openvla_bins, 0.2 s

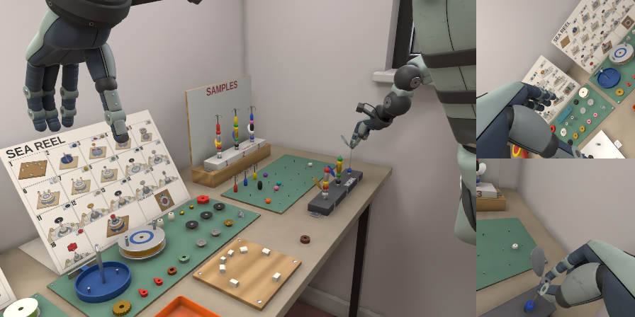R 366 -47 1153, -40 84 38, 10 -37 92, 3, tips 14 27 105, 13 48 106, 6 37 56, -8 35 50. L -149 -33 361, 3 93 35, 81 18 -56, 81, tips 13 10 103, 18 -89 104, 3 -89 105, -11 -90 102. Base. Camera 1294, -3 -93 -36

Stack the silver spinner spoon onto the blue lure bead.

128 131 129 128 128 128 0 128 128 128 128 128 128 128 128 128 128 128 128 128 128 128 128 128 128 255 128 128 128 128 128 128 128 128 128 128 128 128 128 128 128
